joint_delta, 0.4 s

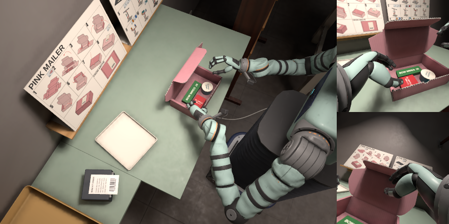R joints 14 21 -38 119 -18 -31 78, 457 1 188, 58 64 -50, 65 0 76, 22, tips 13 22 104, 17 57 105, 3 57 104. L joints 7 44 -22 128 43 -58 86, 422 153 124, 19 -66 -73, -98 -18 -9, 36, tips 13 -15 105, 18 -63 105, 3 -64 105. Torso joints 302. Base. Camera 248 636 1178, 23 -33 -92, -81 -59 1

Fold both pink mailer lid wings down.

R549598530565797316557501t500500500i500500500m500500499 L510603580458649532511498t500497500i500501500m500500500 B500500500
